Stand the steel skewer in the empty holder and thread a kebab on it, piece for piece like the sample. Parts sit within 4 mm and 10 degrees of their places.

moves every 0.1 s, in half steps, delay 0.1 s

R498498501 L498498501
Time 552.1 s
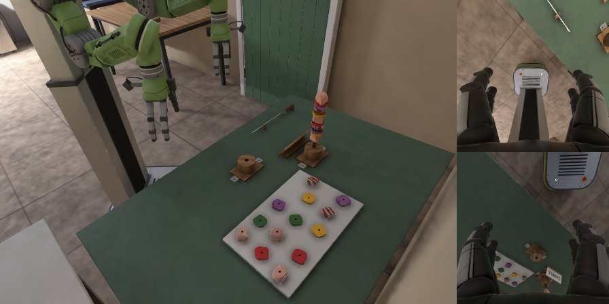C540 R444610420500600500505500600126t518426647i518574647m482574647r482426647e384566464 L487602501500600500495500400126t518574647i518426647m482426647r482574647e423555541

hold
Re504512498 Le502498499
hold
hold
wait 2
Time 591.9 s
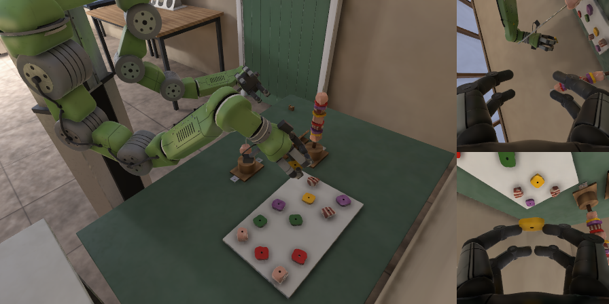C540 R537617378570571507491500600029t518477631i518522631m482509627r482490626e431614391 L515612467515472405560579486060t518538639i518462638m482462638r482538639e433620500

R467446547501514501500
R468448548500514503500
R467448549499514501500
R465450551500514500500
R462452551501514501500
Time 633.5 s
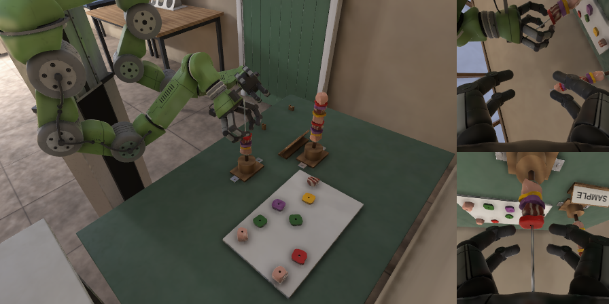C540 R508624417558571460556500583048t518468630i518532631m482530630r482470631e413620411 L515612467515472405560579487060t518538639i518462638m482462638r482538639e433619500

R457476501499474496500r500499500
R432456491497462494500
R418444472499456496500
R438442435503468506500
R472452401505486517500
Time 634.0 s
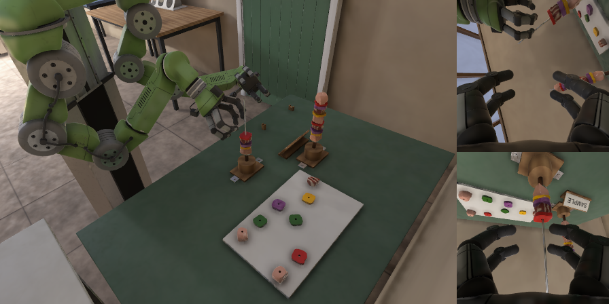C540 R496616416569568476534500594048t518468631i518532631m482531630r482469631e399621403 L515612467515472405560579486060t518538639i518462638m482462638r482538639e433619500

R514476382506496522500
R541502379505498520500
R555520379504494516500
R558532382501488513500
R555542385501482507500
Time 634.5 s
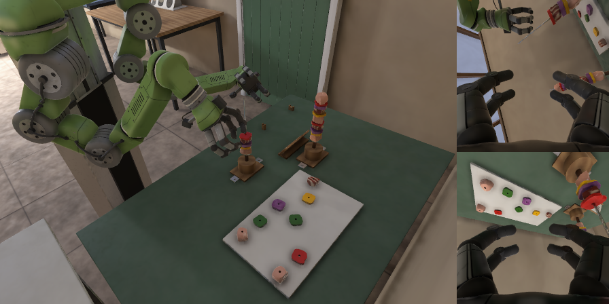C540 R499612388559579485525500597048t518468631i518532631m482531630r482469631e406615401 L515612467515472405560579487060t518538639i518462638m482462638r482538639e433619500

R550548389500476500500
R546552390499472496500
R542554389499468493500
R536558388499466490500
R532560390499464487500
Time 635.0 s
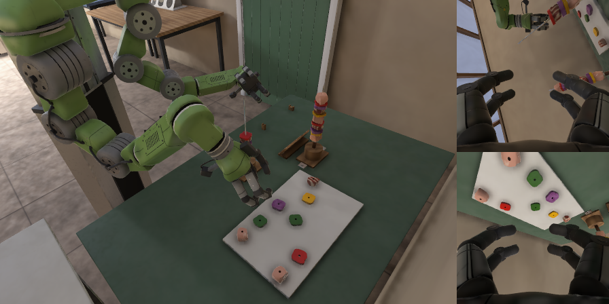C540 R513625359559581500501499600048t518468631i518532631m482531630r482469631e418616389 L515612467515472405560579487060t518538639i518462638m482462638r482538639e433619500

R528564394499462484500
R526564398499464484500
R518562413501470486500
R513558431502476490500
R508548458502484493500
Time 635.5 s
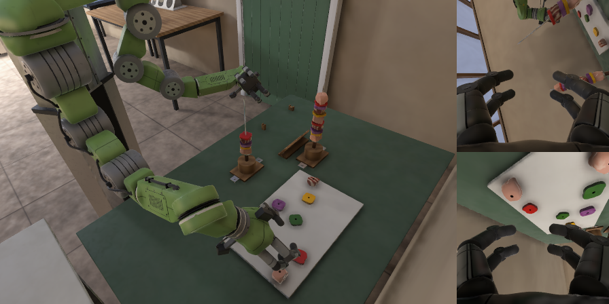C540 R520641333564573521469499595048t518468631i518532631m482531630r482469631e426616371 L515612467515472405560579487060t518538639i518462638m482462638r482538639e433619500

R505534476499490496500
R502518493
R500504500
hold
hold
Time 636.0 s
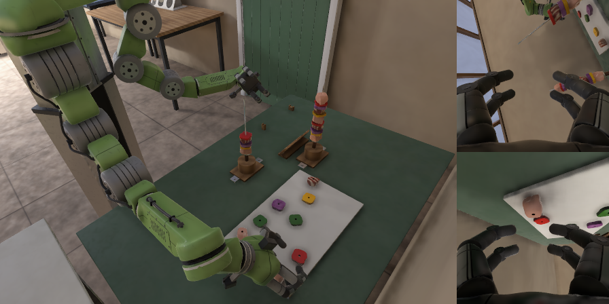C540 R522648326565571528461500592048t518468631i518532631m482531630r482469631e429615365 L515612467515472405560579487060t518538639i518462638m482462638r482538639e433619500

hold
hold
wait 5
R500498503
hold
R500498503
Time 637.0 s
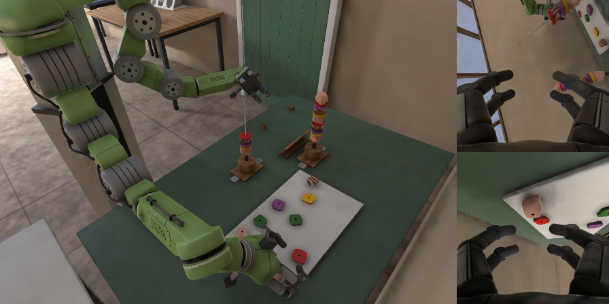C540 R522648327565571527461500592048t518468631i518532631m482531630r482469631e429615365 L515612467515472405560579487060t518538639i518462638m482462638r482538639e433619500

hold
hold
R499518501501500499500
R497536503
R497542503
R499534501
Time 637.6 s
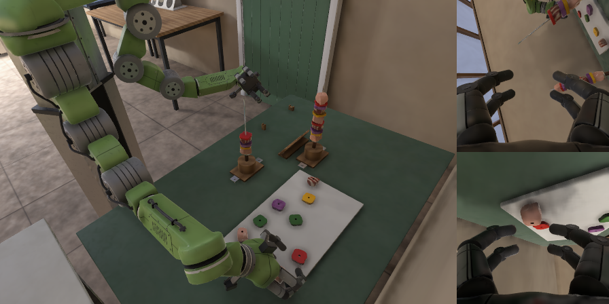C540 R522653327565571528461500592048t518468631i518532631m482531630r482469631e429616365 L515612467515472405560579487060t518538639i518462638m482462638r482538639e433619500

R499520501
hold
R499500501
hold
R499498501t500502500i500498500m500497501r500503500
Rt500508500i500492500m500492501r500509500
